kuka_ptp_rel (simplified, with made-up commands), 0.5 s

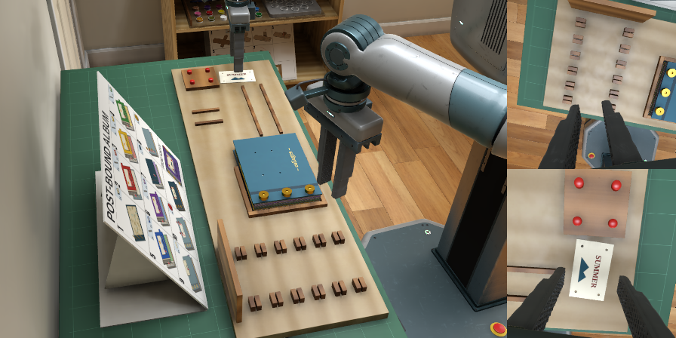R joints 71 66 -80 109 -100 85 52, 537 -417 73, 0 0 -100, -17 -99 0, 70. L joints 99 49 -91 106 -83 94 -107, 585 272 245, 0 0 -100, 25 -97 0, 29. Torso joints 754. Base. Camera 959 926 924, -25 -71 -66, -95 31 3

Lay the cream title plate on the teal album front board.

R: PTP_REL {A1 -1.86, A2 -0.20, A3 -0.54, A4 -0.67, A5 -1.16, A6 -2.15, A7 -0.15}
